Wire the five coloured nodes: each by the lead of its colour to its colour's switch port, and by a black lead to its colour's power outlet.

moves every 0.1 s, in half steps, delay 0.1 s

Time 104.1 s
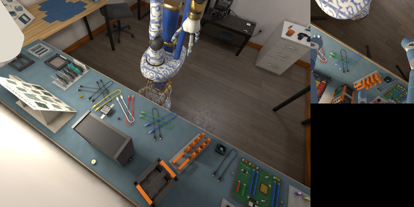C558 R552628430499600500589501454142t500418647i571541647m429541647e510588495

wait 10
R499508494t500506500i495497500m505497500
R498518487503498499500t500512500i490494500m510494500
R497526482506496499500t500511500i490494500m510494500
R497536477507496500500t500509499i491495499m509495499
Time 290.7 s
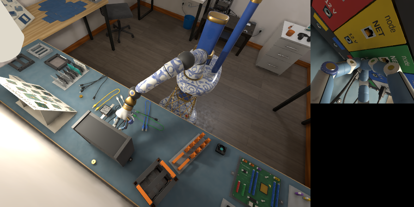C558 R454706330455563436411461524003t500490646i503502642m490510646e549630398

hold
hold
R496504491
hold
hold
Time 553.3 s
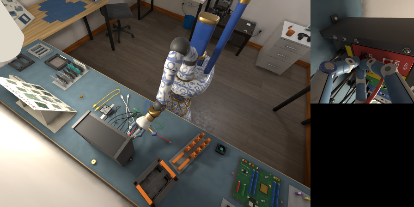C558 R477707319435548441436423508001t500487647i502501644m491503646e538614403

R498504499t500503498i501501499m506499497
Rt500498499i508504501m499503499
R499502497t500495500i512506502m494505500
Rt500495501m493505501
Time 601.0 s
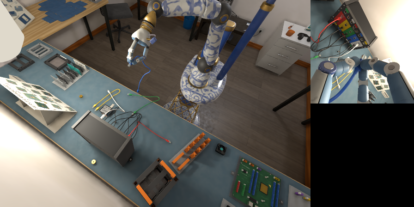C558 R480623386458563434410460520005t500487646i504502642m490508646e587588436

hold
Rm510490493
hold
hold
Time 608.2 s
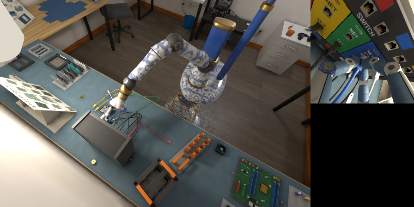C558 R445695340453554430412465532007t500487646i506503644m490509646e534621421

Ri501501501m506491495
Rt500507497
Rt500508497i500500499m507490495
Rt499509496i499499499m508489494
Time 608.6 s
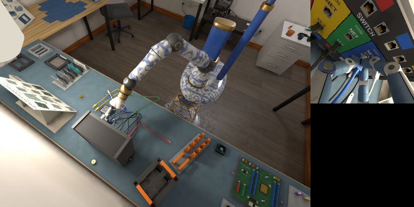C558 R445695340453554430412465532007t500487646i507503645m490509646e534621421

Rm508490494
Rt500508496
hold
hold
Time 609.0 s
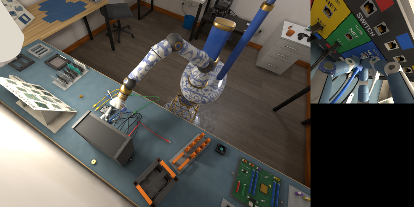C558 R445695340453554430412465532007t500487646i507503644m490509646e534621421

hold
hold
Ri500500501m507490495
hold
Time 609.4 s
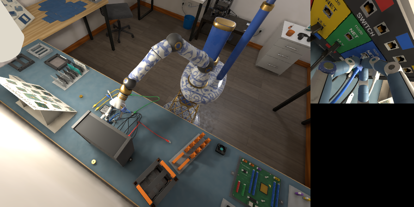C558 R445695340453554430412465532007t500487646i507503644m490509646e534621421

hold
Rt500507496m506491495
Rt500506497i501501500
Rm505491496
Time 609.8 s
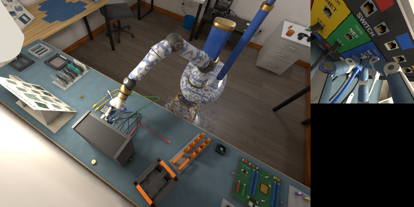C558 R445695340453554430412465532007t500487646i507503645m490509646e534621421

Rt500507497m506491496
Rt500508496i498499499m507490495
R501498498t500507497i496498498m506491496
Rt500505498i500501500m505492497
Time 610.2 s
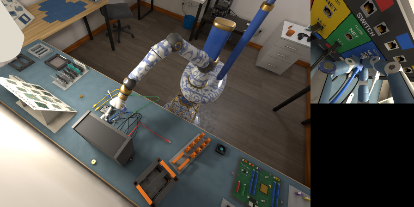C558 R445695339453554430412465532007t500487646i507504645m490509646e534621421

Rt500506497i500500499m506491495
R500500500t500508496i499499499m508490494
Rt500506497i498499499m506492496
Rt500507497i499500500m506492496
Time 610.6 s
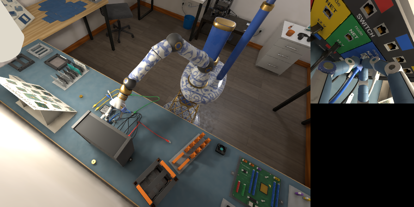C558 R445695339453554430412465532007t500487646i507503644m490509646e534621421

R501498503508498495500t500509496i497498498m508490494
R501498503513496489500i496498498m509490494
R501498498512496491500t500509495m510489493
R498498496t500509496i498499499m509490494
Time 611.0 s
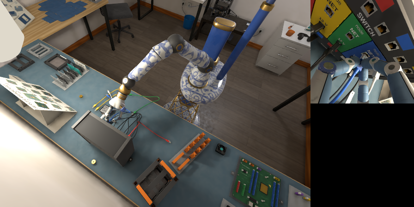C558 R446695340457560432410468528006t500487646i506503643m490509646e536621415

Rt500508496
hold
Ri499500499m508490494
hold
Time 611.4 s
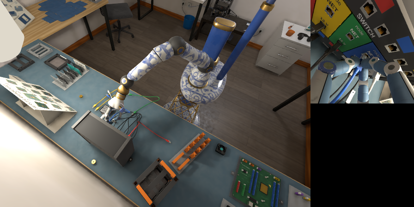C558 R445695339458561433409468528006t500487646i506503644m490509646e536621414

hold
R501500503495502504500
R502500504494502506500t500509495i497499499m510489493
R501500506495502504500
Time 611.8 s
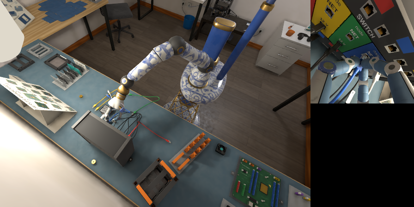C558 R445695339456559432410467529007t500487646i506503643m490509646e535621417

R501498498i497498499
R499500497
hold
hold
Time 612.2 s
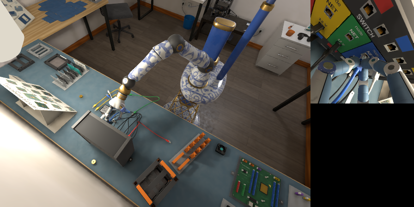C558 R445695339455557431411466530006t500487646i505503644m490509646e535621418

hold
R498498499
hold
hold
hold
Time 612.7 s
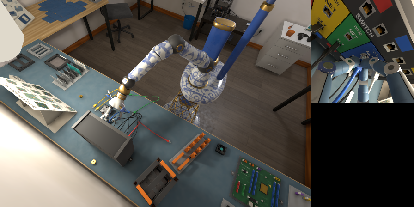C558 R445695339455557431411466530006t500487646i505503644m490509646e535621418

Ri498499499
hold
R501498498
R499498497
R499500494
R499500494
hold
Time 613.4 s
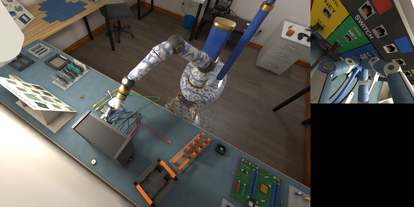C558 R445695339455557431411466530006t500487646i505503644m490508646e535621417

R498500499
Ri499499499m510488492
hold
Rt499510495
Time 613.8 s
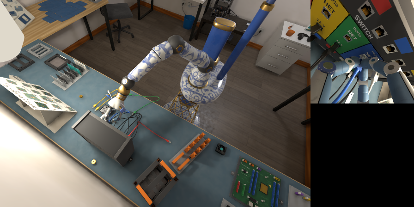C558 R445695339455557431411466530006t500487646i506503643m490508646e535621417

Rt499510495
Rt499510495
Rt499510495
hold
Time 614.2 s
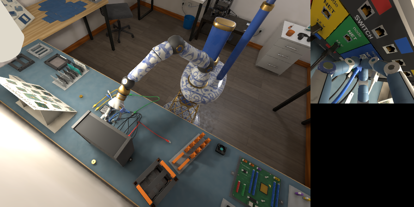C558 R445695339455557431411466530006t500487646i506503643m490508646e535621417

hold
hold
hold
hold
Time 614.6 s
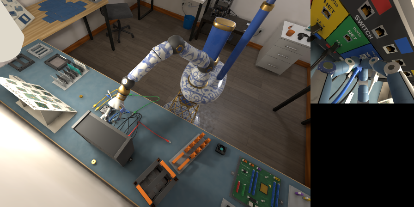C558 R445695339455557431411466530006t500487646i506503643m490508646e535621417

hold
hold
Rt499510495
Rt499510495i499500500m510488492
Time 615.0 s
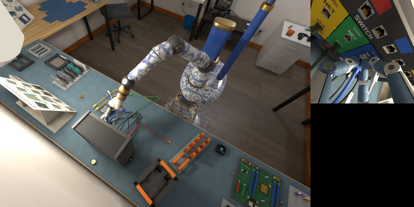C558 R445695339455557431411466530006t500487646i506503643m490508646e535621417

hold
hold
hold
R499500497499500502500
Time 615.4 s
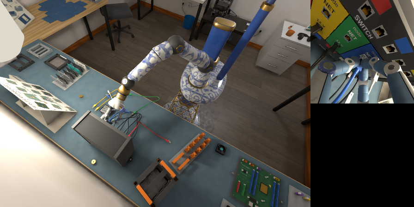C558 R445695339455557431411466530006t500487646i506503644m490508646e535621417

R499500494
R499500494499500502500t499511495m511487492
R497502493t499512494i497498498m512486491
R497502493497500501500t499514493i495497497m513485489
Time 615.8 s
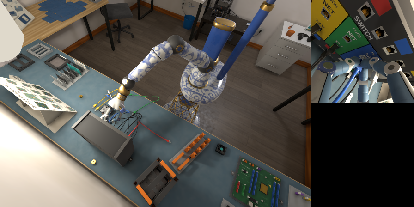C558 R444695338455556431411465530006t500487646i506503643m490508646e535622417

R497502493t499514493m514485489
R497500493497500501500t499513493i495497497
R495500492t499513493
R497502493499500502500
